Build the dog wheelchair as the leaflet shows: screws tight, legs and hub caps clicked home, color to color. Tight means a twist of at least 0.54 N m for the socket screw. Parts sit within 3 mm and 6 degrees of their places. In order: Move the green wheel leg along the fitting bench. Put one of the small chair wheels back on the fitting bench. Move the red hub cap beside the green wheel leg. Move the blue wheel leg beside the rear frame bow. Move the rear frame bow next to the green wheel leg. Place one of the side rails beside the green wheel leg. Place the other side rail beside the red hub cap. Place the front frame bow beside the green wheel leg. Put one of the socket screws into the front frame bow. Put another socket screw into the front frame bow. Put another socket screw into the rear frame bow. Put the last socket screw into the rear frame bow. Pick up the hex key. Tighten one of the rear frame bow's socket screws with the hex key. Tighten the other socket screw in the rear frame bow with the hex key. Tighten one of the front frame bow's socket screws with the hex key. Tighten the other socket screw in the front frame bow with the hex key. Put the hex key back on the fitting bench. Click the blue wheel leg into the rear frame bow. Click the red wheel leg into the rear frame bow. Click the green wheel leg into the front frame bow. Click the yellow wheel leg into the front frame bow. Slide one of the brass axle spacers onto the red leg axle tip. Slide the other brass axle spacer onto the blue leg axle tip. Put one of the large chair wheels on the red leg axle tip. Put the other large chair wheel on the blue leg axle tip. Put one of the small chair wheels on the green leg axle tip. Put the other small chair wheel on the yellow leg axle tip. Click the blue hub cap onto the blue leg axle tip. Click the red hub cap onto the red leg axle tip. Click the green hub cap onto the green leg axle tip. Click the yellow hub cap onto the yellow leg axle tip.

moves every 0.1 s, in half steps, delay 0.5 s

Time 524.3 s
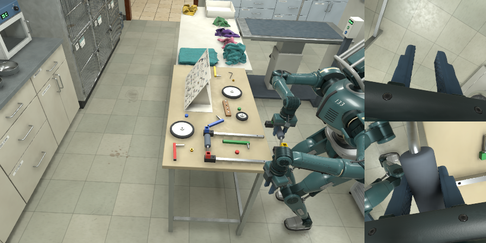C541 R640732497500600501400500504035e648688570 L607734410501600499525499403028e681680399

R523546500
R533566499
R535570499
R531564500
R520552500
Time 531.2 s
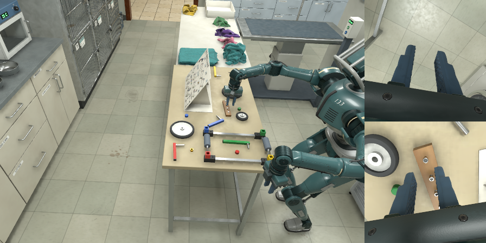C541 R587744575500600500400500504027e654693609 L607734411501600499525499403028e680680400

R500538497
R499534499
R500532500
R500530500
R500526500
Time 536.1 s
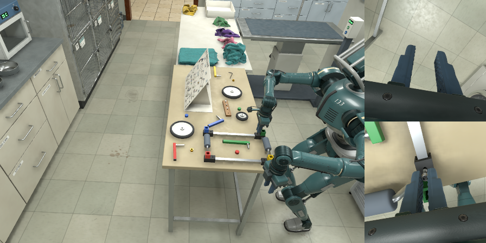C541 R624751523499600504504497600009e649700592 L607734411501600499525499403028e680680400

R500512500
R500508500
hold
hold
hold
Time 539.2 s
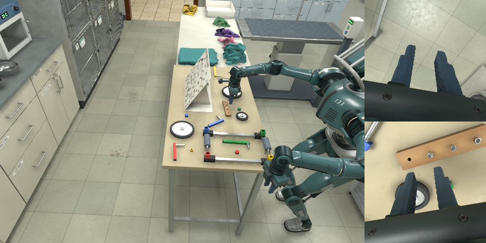C541 R588744584500600501504499600025e656694614 L606734411501600499525499403028e680680400

R499518499
R499536499
R500542500499500499500
R500538500
R501536499
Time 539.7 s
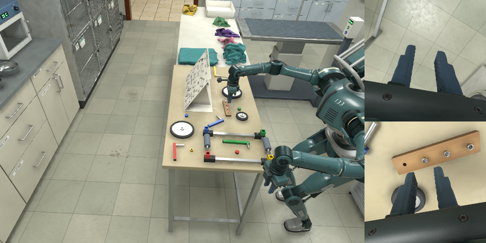C541 R587744585500600501504499600025e656694614 L607734411501600499525499403028e680680400

R499534499
R500530500
R500526500
R500516500
hold
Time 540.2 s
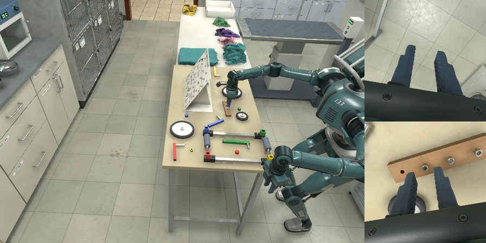C541 R587754585501600500504500600025e656699613 L606734411501600499525499403028e680680400

hold
R500500500500500500475
hold
hold
hold
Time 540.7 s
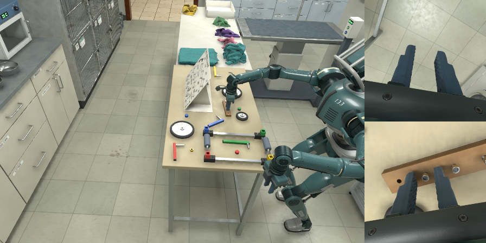C541 R587759585501600500504500600025e656701613 L606734411501600499525499403028e680680400

hold
hold
hold
hold
R500482500 L500502525
R501466499 L498504555
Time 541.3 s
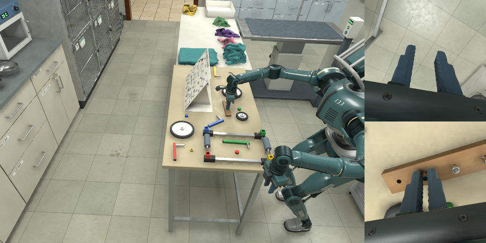C541 R587759585501600500504500600009e656701613 L606734411501600499525499403028e680680400

R510456502 L499506588
R523454506 L500508609
R548456512 L500510623
R571460515 L500510632e457488539
R586460520 L500510634e450488549
R592460520 L500508634e448490556
R594462520 L500510634e447494563
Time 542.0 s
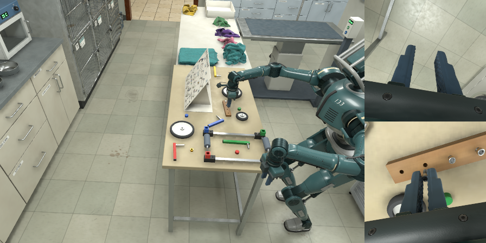C541 R589750585500600500504500600008e657697616 L606736428501600499525499403028e676680403

R593462518 L500510632501500501497e448492570
R592460520 L500510632501502501497e451496576
R594458520 L498510633e451498587
R594460520 L498510633e455500594
R590462518 L500510634e460506600
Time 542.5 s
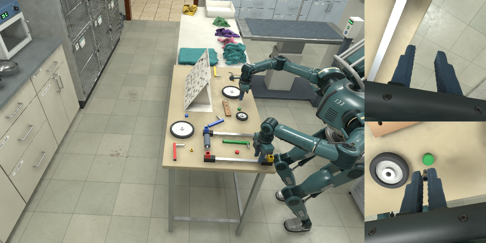C541 R614739591500600500504500600008e671694634 L605739467501600499525498403027e663677417

R579466518 L500510632e469508603
R566470514 L498510630e474510611
R549478511 L498510624e484512610
R534486506 L498508610e493514602
R518492504 L500506586503500500500e499510582
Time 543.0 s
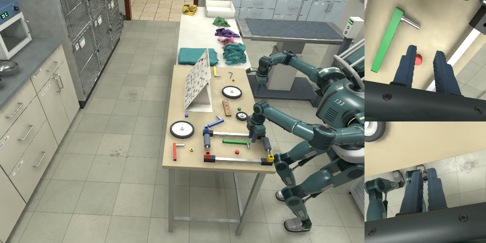C541 R636729595500600500504500600008e688691646 L605741500500600499525499403025e650677441

L498504558e502508557
L497502528
R499500499
hold
hold
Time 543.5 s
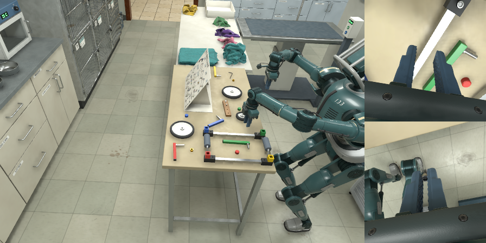C541 R648723598501600500504500600008e696690650 L605743531500600499525499403025e646680470

hold
hold
hold
hold
hold
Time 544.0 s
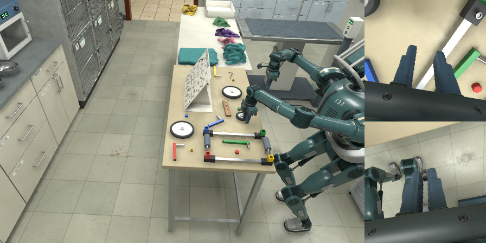C541 R648723598501600500504500600008e696690650 L604744535500600500525500403025e646681473

B503498496
B511492486
L500500500 B523484472
B533475459
B540470450
B543467446
B541469448
L500500500 B536473455
B528480465
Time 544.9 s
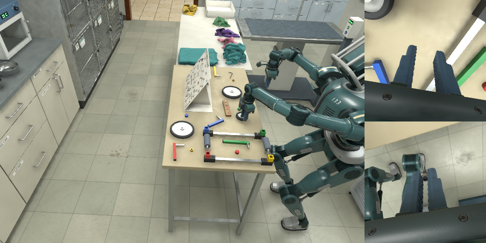C541 R647723607501600500510500600008e698690660 L599743546500600500519500402025e635681486

B517488479
hold
hold
hold
hold
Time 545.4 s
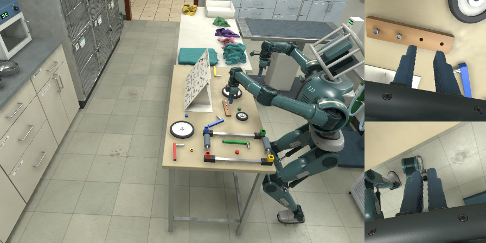C541 R644724640501600500528500596008e704690681 L586744589500600500501500400025e611681521

hold
hold
L499518499
L499536499
L499542499
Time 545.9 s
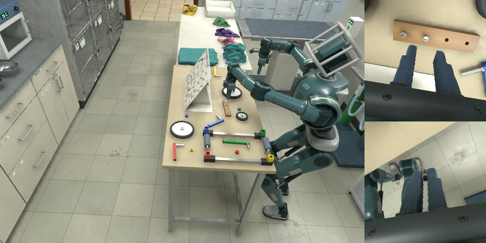C541 R644723644501600500530500595008e704690682 L585743594500600500498500400025e610681524

L500538500
L501536499
L500532500
L500530500
L500528500
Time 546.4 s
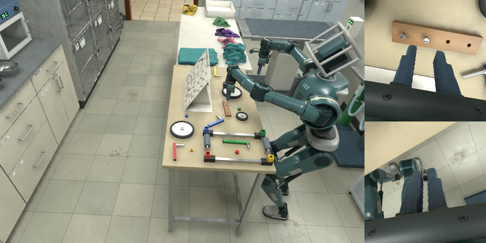C541 R644723644501600500530500595008e704690682 L585748594500600500498500400025e609684524

L500516500
hold
hold
L500500500500500500475
hold
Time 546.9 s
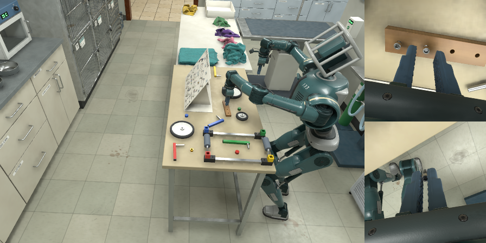C541 R644723644501600500530500595008e704690682 L585758594500600500498500400025e609688524

hold
hold
hold
hold
hold
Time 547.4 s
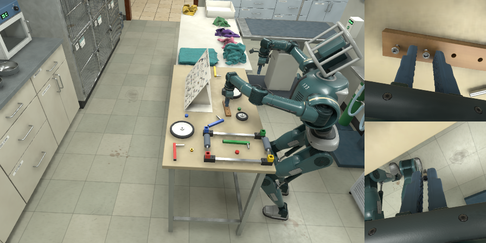C541 R644723644501600500530500595008e704690682 L585759594500600500498500400015e609689525

hold
L501500499
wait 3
L500478500
L499458496
L489454477
L478466452
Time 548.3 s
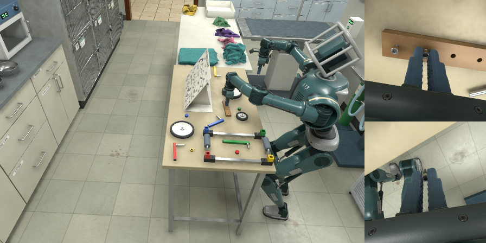C541 R644723644501600500530500595008e704690682 L585759594500600500498500400008e609689524

L463482422
L452492399
L446496388
L448496386e491492408
L446496385e498488412
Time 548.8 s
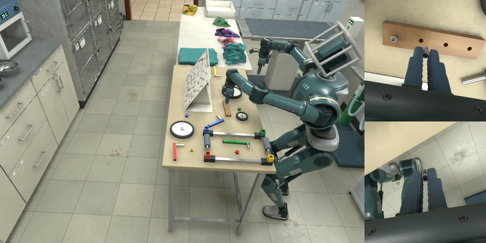C541 R644723644501600500530500595008e704690682 L583751589500600500498500400008e607684519

L446496388
L446498388
L448496389
L452496396
L456496406
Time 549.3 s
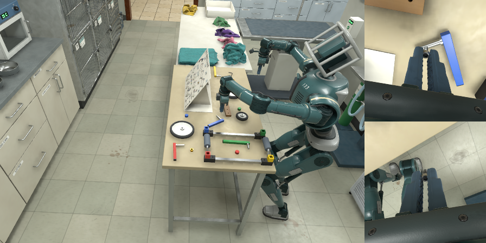C541 R644723644501600500530500595008e704690682 L569749559500600500498500400008e604681494

L466498427
L478500452499502501500
L489500477
L496500493
L500500500
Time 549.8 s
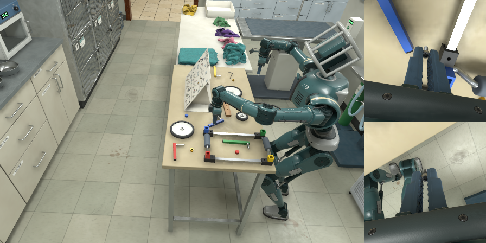C541 R644723644501600500530500595008e704690682 L556748530501600500498500400008e606683476

hold
L500502500
L501510501496500499500
L501518501494500497500
L501516501496500499500
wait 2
